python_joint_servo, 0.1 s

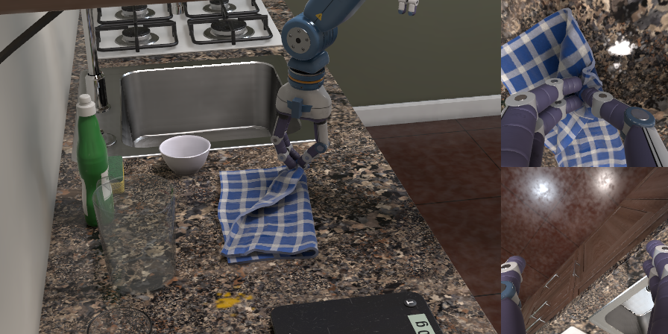R joints 130 0 66 0 -63 -90, 660 -225 207, 0 0 -100, 0 100 0, 126, tips 0 -75 146, 12 74 147, -12 74 147. L joints 126 19 86 -15 -33 10, 605 340 72, 10 -2 -99, -97 -24 -9, 0, tips 0 5 145, 12 -10 144, -12 -9 146. Torso joints 831. Camera -115 1414 733, 54 -70 -46, -80 -60 -3
right.servo_j([2.267, -0.001, 1.156, -0.001, -1.092, -1.568])
right.gripper.move(0.126)
right.move_thumb(0.000, -0.075, 0.146)
right.move_index(0.012, 0.074, 0.147)
right.move_middle(-0.012, 0.074, 0.147)
left.servo_j([2.207, 0.327, 1.506, -0.255, -0.583, 0.167])
left.gripper.move(0.000)
left.move_thumb(0.000, 0.005, 0.145)
left.move_index(0.012, -0.010, 0.144)
left.move_middle(-0.012, -0.009, 0.146)
torso.move(0.831)

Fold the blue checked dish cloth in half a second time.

right.servo_j([2.266, -0.001, 1.156, -0.001, -1.092, -1.568])
left.servo_j([2.212, 0.349, 1.442, -0.228, -0.617, 0.282])
left.move_thumb(0.000, -0.022, 0.126)
left.move_index(0.012, 0.006, 0.136)
left.move_middle(-0.012, 0.016, 0.134)
